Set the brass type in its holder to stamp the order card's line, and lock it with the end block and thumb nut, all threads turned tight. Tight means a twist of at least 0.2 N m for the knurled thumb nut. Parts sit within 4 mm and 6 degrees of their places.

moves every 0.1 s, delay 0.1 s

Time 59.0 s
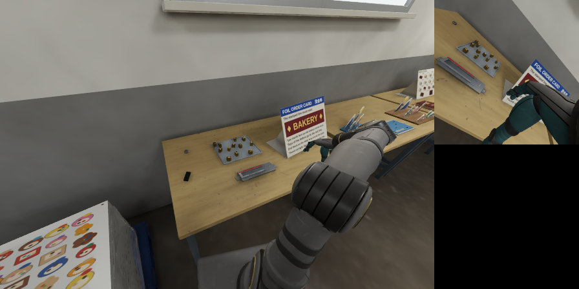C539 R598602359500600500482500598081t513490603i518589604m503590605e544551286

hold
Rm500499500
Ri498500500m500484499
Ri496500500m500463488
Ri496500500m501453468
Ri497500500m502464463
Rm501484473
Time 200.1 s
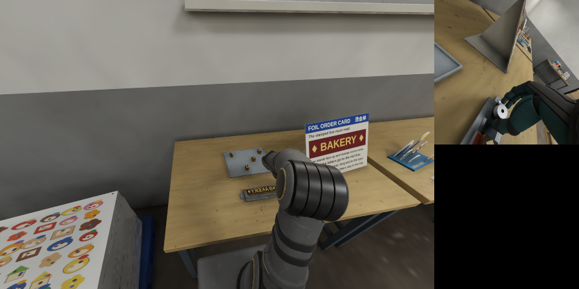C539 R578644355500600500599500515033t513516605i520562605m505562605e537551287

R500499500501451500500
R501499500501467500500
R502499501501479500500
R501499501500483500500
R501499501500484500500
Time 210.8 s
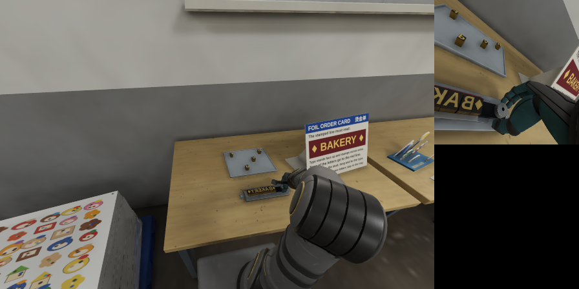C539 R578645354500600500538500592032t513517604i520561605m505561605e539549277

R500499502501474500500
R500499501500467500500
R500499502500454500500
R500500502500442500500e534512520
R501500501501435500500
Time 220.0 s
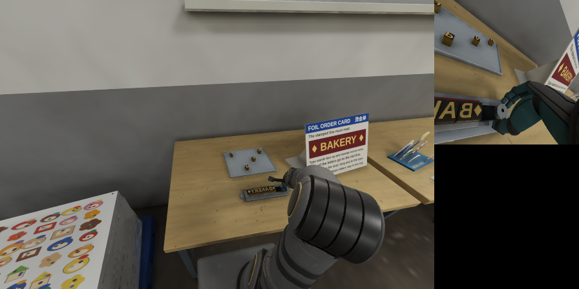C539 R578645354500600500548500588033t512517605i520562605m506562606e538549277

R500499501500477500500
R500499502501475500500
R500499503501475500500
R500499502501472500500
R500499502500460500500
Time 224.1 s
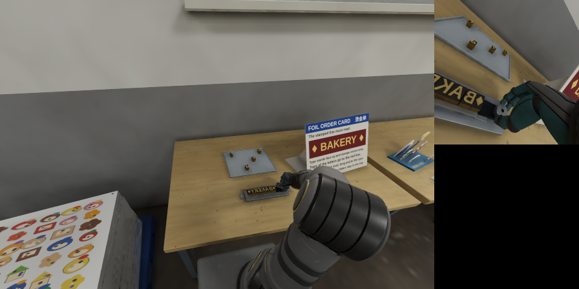C539 R578645354500600501526499597018t513524604i520556605m505554606e540549277

R500500500499519500500t503523491i498487496m499487494
R499500500500517500500m499486494
R499500500500516500500t502522491m499487494
R499500500500516500500t502522492
R499500500500516500500
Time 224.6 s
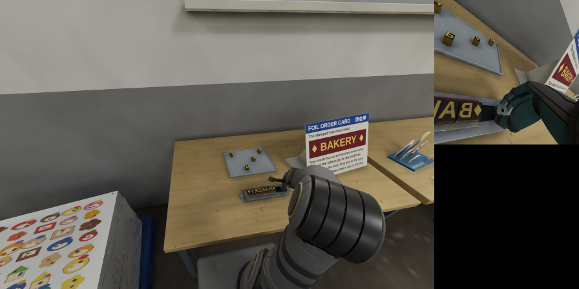C539 R578645354500600500552500586018t513525604i519556605m504554606e538549277

R500500500499516500500
R500500500499516500500t502520492i499488496
R500500500499516500500t501519493m500488495
R500500500499526500500i499489497
R500500500499542500500
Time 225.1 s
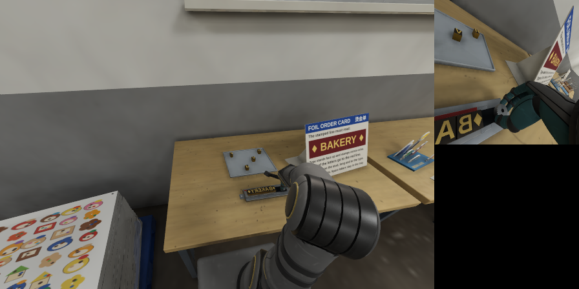C539 R578645354499600501571500571018t513525604i520556605m504554605e537549277

R500500500499556499500t501518494
R500500500499564499500
R500499500499566499500
R500499500499566500500i498491497m500490496
R500499500499565500500t501518494m501491496
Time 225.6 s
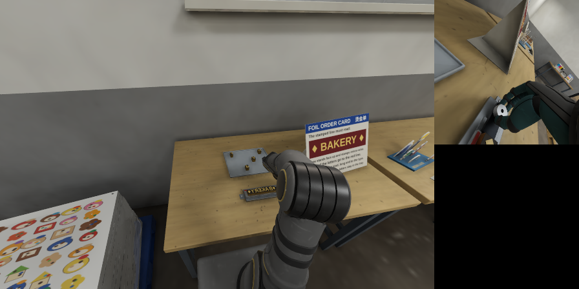C539 R578644355500600501600500499018t512524604i520555605m504553605e538552289

R500500500499565500500
R500499500499565500500m500492496
R500499500499565500500
R500499500500565500500
R500499500500565500500t505519494m499490496
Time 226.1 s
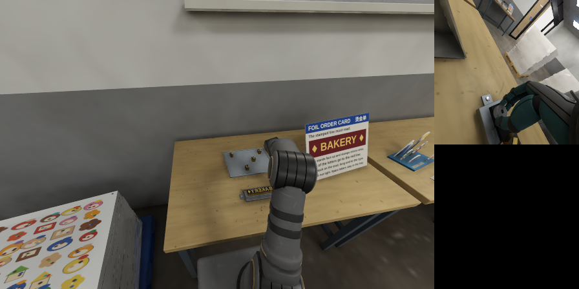C539 R578645355500600501552500415018t510523604i520554605m506554605e541563308

R499499500500553501500e520519514
R499499500499532501500t508520493m499489495
hold
R500499500500503500500t511519494m500490496
hold
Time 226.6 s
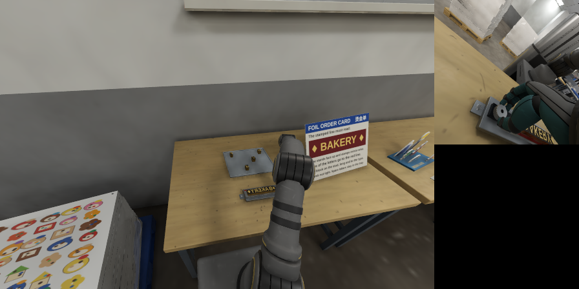C539 R577645354500600500488500401017t507525604i520554605m505553605e547570314

hold
R501499500500502500500t506510498i499495499m500495498
R501499500500503500500t499500500i500499500m499500500
R501499500500504500500t500499500i500501500m499501500
R500500500500504500500t501499500i500502500m500501500
R500500500500500500500t501498500i500503500m500502500
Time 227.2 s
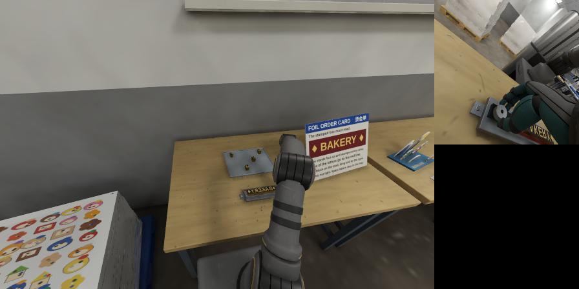C539 R578645354500600500485500401019t506523604i520555605m505554605e548570315

R500500500500494500500t501498500i500503500m500502500
R500500500500479500500t504494500i500506500m500506500
R500500500500465500500t505495500i500504500
R500500500501454500500t505497500
R500500500501451500500
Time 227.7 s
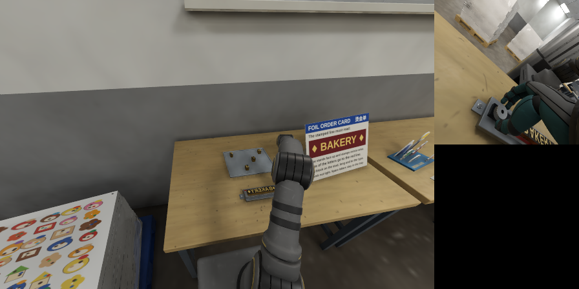C539 R578645354500600500503500400030t509518604i520561605m505560605e546569314

R500499500500451500500
R500499500500454499500
R499499500500467499500t501500501
hold
R500500500
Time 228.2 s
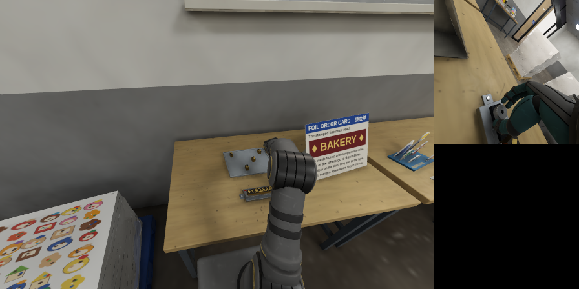C539 R578645355500600501567500426032t512517604i520561605m505561605e540560305

hold
hold
R500500500500499500500t500504500i500498501m500497500
Rt500506500i500492501m500495500
Rt500506500i500492500m500495500
R500499501500501500500t500506500i499493500m500495500
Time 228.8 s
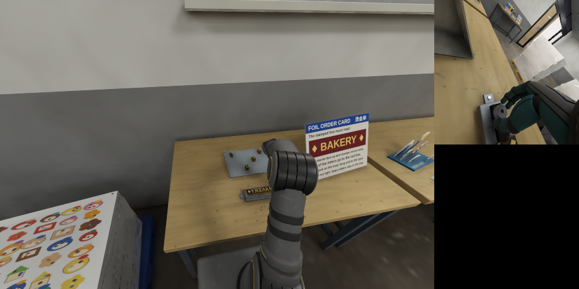C539 R578645355500600501571500429027t513520605i520559606m505559605e539560305

R500499501500502500500t500500499i499497500m500495500
R500500501500503500500t501508497i499493498m500497498
R500500500500504500500t503522492i498486495m500491496
R500500501500506500500t504533486i497481493m499486493
R500499501500509500500t503526490i498485494m500490495
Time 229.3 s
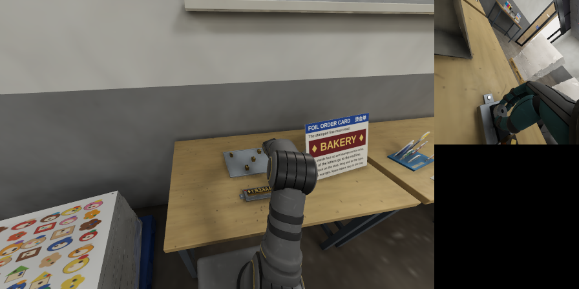C539 R578645355500600501569500427019t512523604i520555606m505554605e539560305

R500499501500512500500e507505506
R500499500500514501500t505524491m500491496
R501499501500515500500t505525490i497484494m499489495
R500499501500516500500t506523491i496486495m499490496
R500499500500516500500t506520493i496488496m500492497
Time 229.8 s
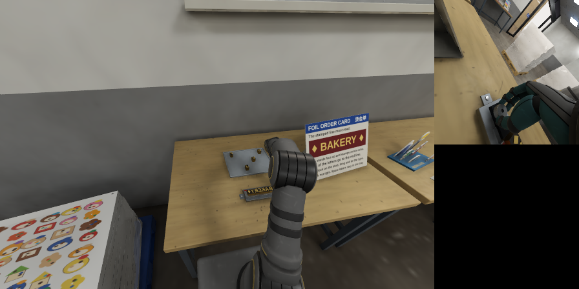C539 R577645355500600501557501418017t510524604i522554605m505554604e542562308

R500499500500516500500t508519494
R500499500500515500500t509521493i497486496
R500499500500515500500t510523491i497485495m500490496
R500499500500516501500t511526489i497484494m500489495
R500499500500516501500t511524490i497485494
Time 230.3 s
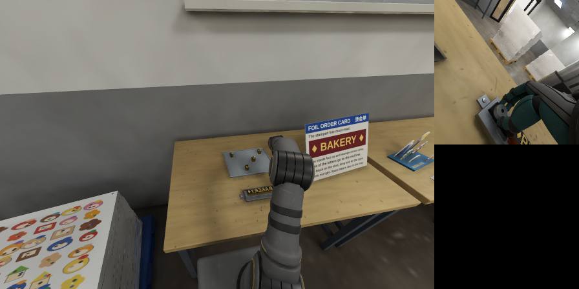C539 R578645355500600501534500406017t508525604i521554606m505554605e543565311

R500499500500516500500t512523491m499490496
R500499501500516500500
R500499501500516500500
R500499500500516500500t514522492i497487495
R500499500500516500500m500490496
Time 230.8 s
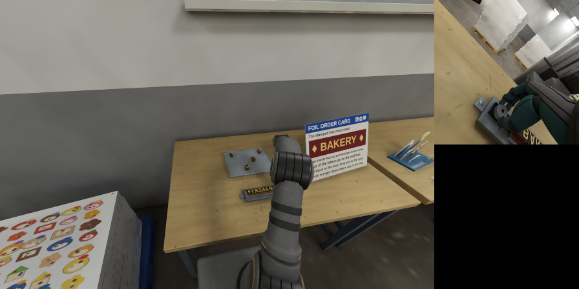C539 R578645355500600500513500401016t507525603i521554605m505554605e545568313

R499499500500516500500t512522492
R499499500500515501500
R499499500500511501500t512522492
hold
hold
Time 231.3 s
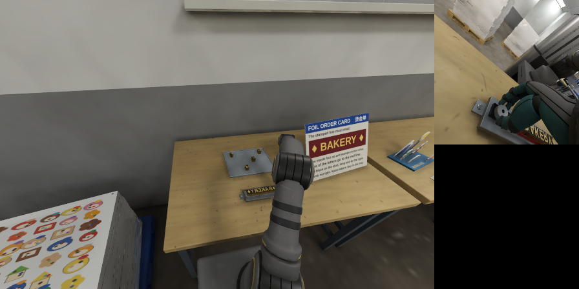C539 R578645355500600500489500401017t510525604i522553605m506556605e547570315

Rt513522492m499488495
hold
Rt511517494i497490497m499491496
Rt503506499i499497499m500497499
Rt499500500i500501500m500501500
Rt500499500i500501500m500501500
Rt500498500i500502500m500502500
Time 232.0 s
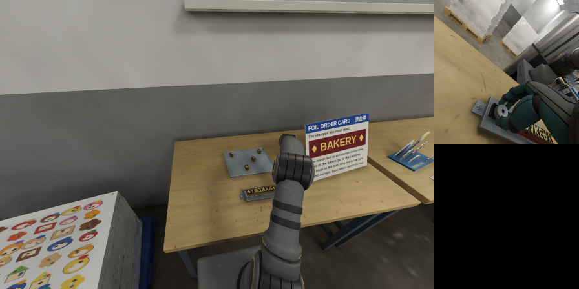C539 R578645355500600500487500401019t509523604i523554605m506557605e547570315

Rt501498500i500502500m500502500
Rt501494500i499506500m500505500
Rt502494500i499508500m500505500
Rt502495500i498506500m500503500
Rt502498500i498502500
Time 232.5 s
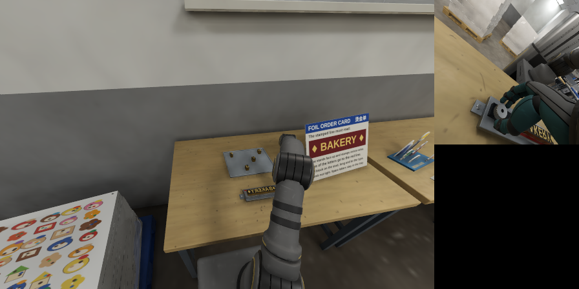C539 R578645355500600500487500401032t510517604i522562605m506562605e548570315

hold
Rt501500500
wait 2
Rt501501500i500499500m500499500
R500500499
R500500499500491500500
R500500499500475500500
R500500500500460499500
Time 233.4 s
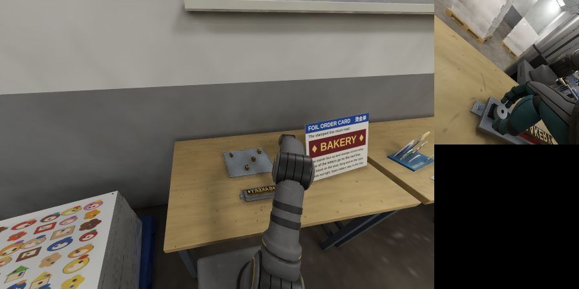C539 R578645354500600500492500400032t513517604i520562605m506562605e547570314

R499500500500453499500
R500499500500451499500
R500499500500451500500e489479477
R500499500500460500500
R499500500500476500500
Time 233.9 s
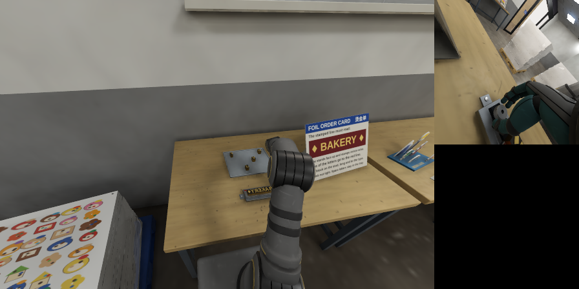C539 R578645355500600500559500420032t513517604i520561605m506562605e541563308

R500500500
hold
R500500500500500500500
hold
Rt500505500i500495500m500495500
R500500500500499500500t500510500
Ri500494500m500495500
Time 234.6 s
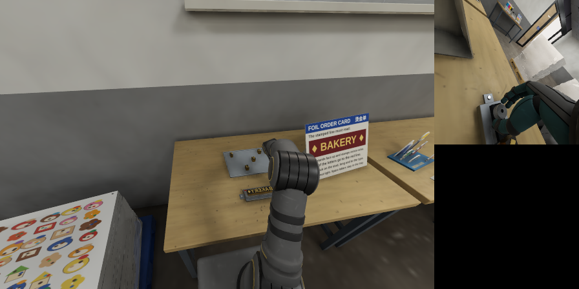C539 R578645355500600500570500429032t513517604i520561605m506562605e540560305

R500499501500500500500t500501500i500494500m500495500
R501499500500502500500t500497500i500499500m500495500
Rt500508498i499496499m500497499
R500500501500503500500t502524492i498489496m499491496
R499500501500504500500t503530488i498486495m499489494
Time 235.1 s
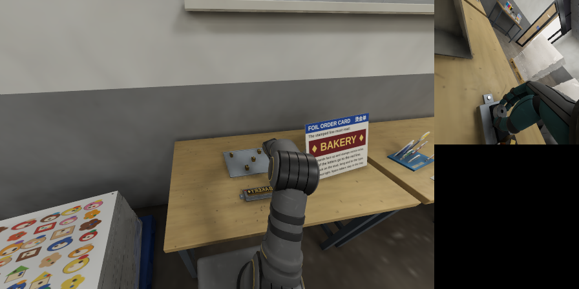C539 R578645355500600500570500428022t513521605i520556606m506554606e540560305

R500500501500507500500t503528489
R500499500500511500500i498486495m500488495
R500499500500514500500
R500499500500515500500t504525490m499489495
R500499500500515500500t505524491i497488496m499489495
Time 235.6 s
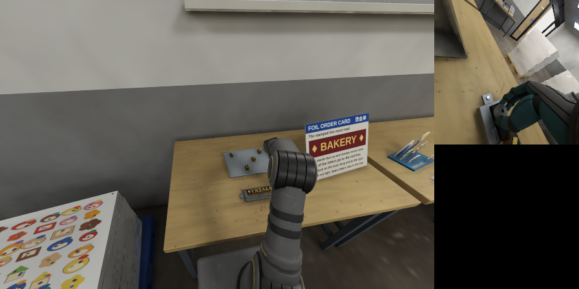C539 R578645355500600500560500420018t511524604i521554605m506554605e541562307

R500499500500515500500
R500499500500516500500t507525490i497487496m499488495
R500499500500516500500t508527489i497486495m499487494
R499499500500516500500t510528488
R499499500500516501500t511527489
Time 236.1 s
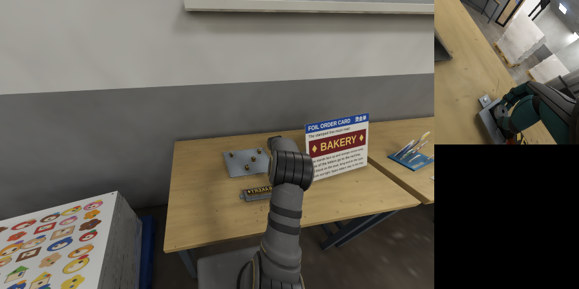C539 R578645355500600500540500408017t507525604i521554605m505555605e542565310

R499499500500516501500t512526489
R500499500500516500500
R500499500500516500500t513525490
R501499500500516500500
R501499501500516500500t514524490m500489495
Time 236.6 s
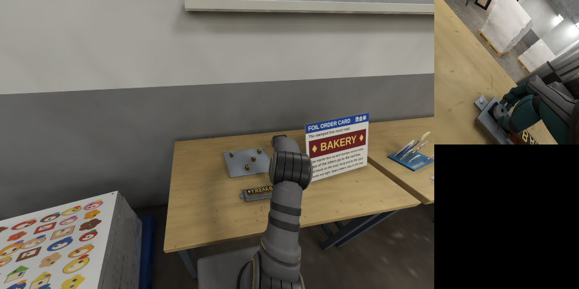C539 R578645355500600500518500402016t507526603i521554605m505554605e544567313

R501499501500516500500
R501499501500516500500t516523492i497487496m499490496
R501499501500516500500
R501499501500514500500t517522492
Rt516519493i498487496m500494498
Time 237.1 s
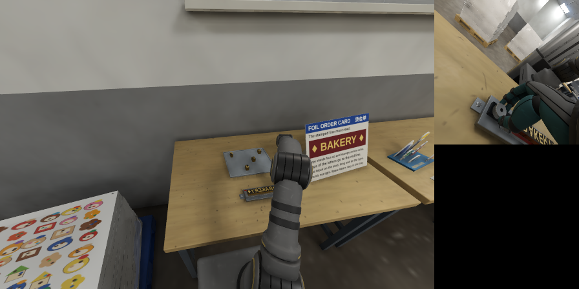C539 R577645355500600500494500400014t507527603i520555606m505552604e546570315

R504499500t515516494i498488496m500496498
Rt514514495i498489496m500497499
Rt513512496m500498499
Rt513511496
Rt507506499i498495499m500499500
Rt500501500i500500501
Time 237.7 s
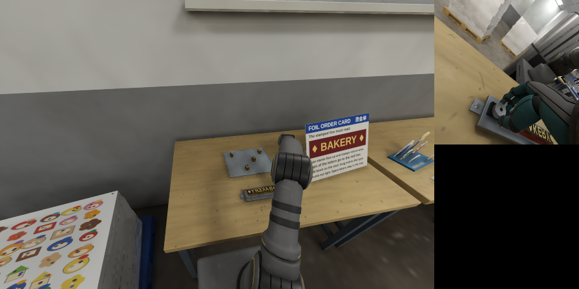C539 R577645355500600500487500401014t507527603i521556605m505551604e547570315

Rt500499500i500501500m500501500
Ri500502500m500501500
Rt502498500i500502499m500502499
Rt502498500i500503500m500502500
Rt505490501i500507500m500509500
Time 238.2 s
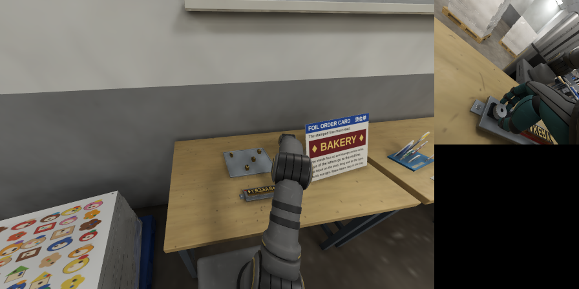C539 R578645355500600500487500401020t505524603i521558605m504554604e547570315

Rt507490501i500504500m501510501
Rt506492501m501510501
Rt503498500m501503500
Rm500499500
Rt500501500
hold
Ri499500500
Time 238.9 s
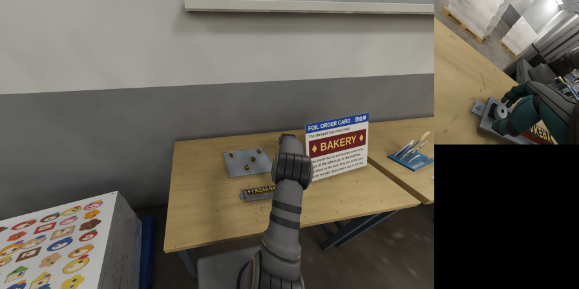C539 R578645355500600500487500401035t512516604i521563606m505564605e547570315

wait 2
R500493500t500494500i500506500m500506500
R500485500500498500500t500492500i500508500m500508500
R500477499501489500500
R499474499501477500500e493484486
R499476497500467500500
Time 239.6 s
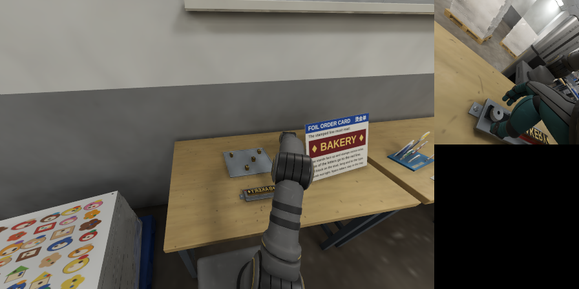C539 R578641355500600500490500400048t512510604i520570606m505570605e546569314

R499479497500461500500
R498481495500458500500
R497482495500458500500
R496483493500459499500
R496484492500462499500
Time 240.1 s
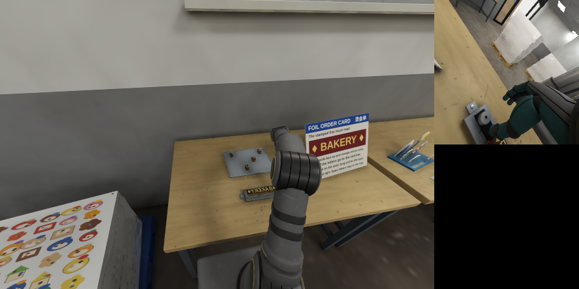C539 R577631353499600501546501411050t512508604i520571605m505571605e541559304

R496486492500470499500
R497489494499479500500
R499494496499489500500
hold
R500499500500499500500
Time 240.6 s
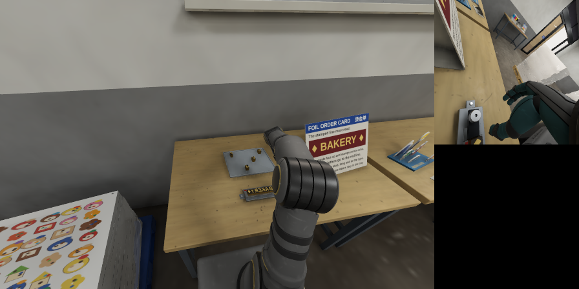C539 R576625350500600500579500438050t512508604i520571605m505571605e537553292

hold
hold
hold
hold
hold
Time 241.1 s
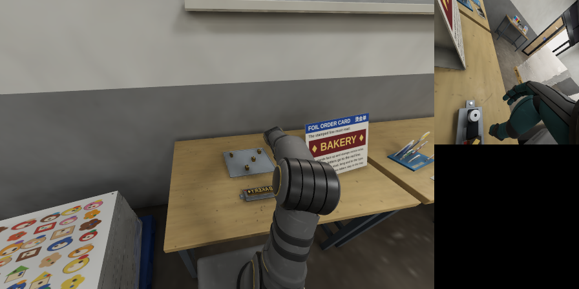C539 R575625350500600500579500439050t512508604i520571605m505571605e537552291

hold
hold
hold
hold
hold
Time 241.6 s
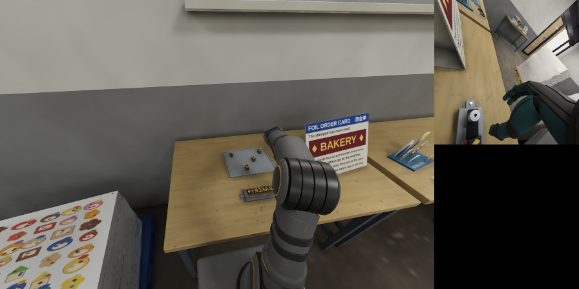C539 R575625350500600500579500439050t512508604i520571605m505571605e537552291

done
